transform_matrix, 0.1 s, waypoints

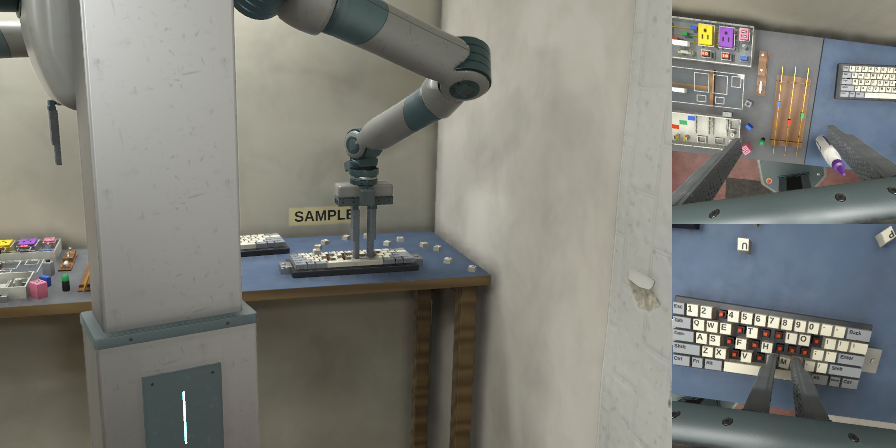R 322 -579 842, 0 0 -100, -26 -97 0, 22. L 568 -18 1073, 0 0 -100, 0 -100 0, 128. Base. Camera -1197 267 1334, 87 -44 -24, -45 -89 0
right matrix: 0.966 -0.257 0.000 0.322 -0.257 -0.966 0.000 -0.579 0.000 0.000 -1.000 0.842; gripper: 0.022
left matrix: 1.000 0.001 -0.002 0.568 0.001 -1.000 0.001 -0.018 -0.002 -0.001 -1.000 1.073; gripper: 0.128
base: 0.000 0.000 0.000

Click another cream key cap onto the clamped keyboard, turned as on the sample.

right matrix: 0.967 -0.255 0.003 0.322 -0.255 -0.967 -0.001 -0.579 0.003 0.000 -1.000 0.842; gripper: 0.021
left matrix: 1.000 0.001 -0.001 0.569 0.001 -1.000 0.001 -0.019 -0.001 -0.001 -1.000 1.073
